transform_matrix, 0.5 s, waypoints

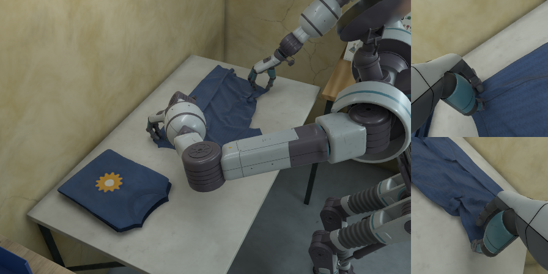R 589 -400 838, 0 0 -100, 94 35 0, 38, tips 21 29 153, 30 87 155, 6 87 154. L 849 113 823, 1 -1 -100, -100 -1 -1, 16, tips 21 -39 153, 29 -76 154, 6 -76 154. Base. Camera 84 1228 1989, 34 -67 -66, -90 -44 -1
right matrix: -0.352 0.936 0.002 0.589 0.936 0.352 -0.002 -0.400 -0.003 0.001 -1.000 0.838; gripper: 0.038; thumb: 0.021 0.029 0.153; index: 0.030 0.087 0.155; middle: 0.006 0.087 0.154
left matrix: 0.010 -1.000 0.010 0.849 -1.000 -0.010 -0.006 0.113 0.006 -0.010 -1.000 0.823; gripper: 0.016; thumb: 0.021 -0.039 0.153; index: 0.029 -0.076 0.154; middle: 0.006 -0.076 0.154
base: 0.000 0.000 0.000

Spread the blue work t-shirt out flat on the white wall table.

right matrix: -0.353 0.936 0.001 0.590 0.936 0.353 -0.002 -0.400 -0.002 0.001 -1.000 0.832; gripper: 0.037; thumb: 0.021 0.028 0.154
left matrix: 0.009 -1.000 0.003 0.848 -1.000 -0.009 -0.003 0.114 0.003 -0.003 -1.000 0.818; gripper: 0.017; index: 0.030 -0.077 0.154
